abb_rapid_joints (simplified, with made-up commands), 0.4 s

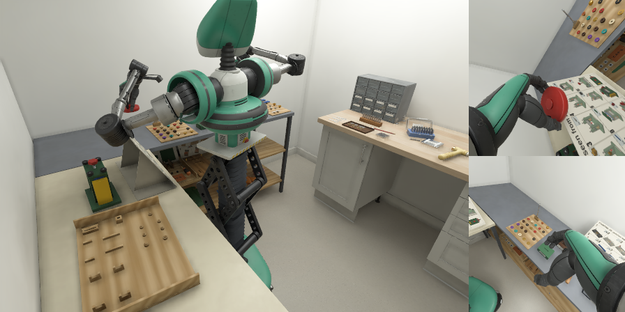R joints 73 109 -64 108 120 -61 -2, 370 -443 1242, -3 34 -94, 100 8 0, 72, tips 15 3 124, 24 91 126, 6 90 125, -10 41 66, -21 39 60. L joints 53 49 -37 126 46 -99 22, 453 198 1216, 12 30 -95, -93 38 1, 76, tips 16 3 125, 23 -89 126, 6 -88 125, -10 -43 56, -22 -42 51. Torso joints 418. Base. Camera -708 869 1631, 53 -69 -48, -79 -62 2
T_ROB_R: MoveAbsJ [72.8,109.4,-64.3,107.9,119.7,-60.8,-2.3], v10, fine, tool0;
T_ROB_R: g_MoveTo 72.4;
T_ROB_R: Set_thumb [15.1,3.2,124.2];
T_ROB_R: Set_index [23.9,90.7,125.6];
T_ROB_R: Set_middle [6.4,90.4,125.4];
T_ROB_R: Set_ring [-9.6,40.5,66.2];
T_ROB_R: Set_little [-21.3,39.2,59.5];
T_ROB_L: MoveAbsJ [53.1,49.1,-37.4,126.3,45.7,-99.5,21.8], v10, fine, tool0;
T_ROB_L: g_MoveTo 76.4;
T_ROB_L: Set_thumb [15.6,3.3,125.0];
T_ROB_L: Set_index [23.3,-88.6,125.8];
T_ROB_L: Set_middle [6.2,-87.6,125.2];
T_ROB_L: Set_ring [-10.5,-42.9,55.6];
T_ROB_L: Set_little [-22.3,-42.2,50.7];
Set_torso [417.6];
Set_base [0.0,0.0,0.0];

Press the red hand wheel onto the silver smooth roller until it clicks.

T_ROB_R: MoveAbsJ [72.8,109.5,-64.4,107.8,119.8,-60.8,-2.5], v300, fine, tool0;
T_ROB_R: g_MoveTo 72.7;
T_ROB_R: Set_thumb [15.2,2.8,124.4];
T_ROB_R: Set_index [23.9,90.6,125.6];
T_ROB_R: Set_middle [6.7,90.7,125.4];
T_ROB_R: Set_little [-21.0,39.4,59.1];
T_ROB_L: MoveAbsJ [53.3,49.0,-37.5,126.5,45.7,-99.7,21.9], v400, fine, tool0;
T_ROB_L: g_MoveTo 61.5;
T_ROB_L: Set_thumb [17.0,-32.9,124.2];
T_ROB_L: Set_index [22.2,-69.7,124.8];
T_ROB_L: Set_middle [5.7,-68.9,121.3];
T_ROB_L: Set_ring [-10.6,-43.0,55.2];
T_ROB_L: Set_little [-21.9,-42.2,50.8];
Set_base [57.9,-8.1,-13.7];
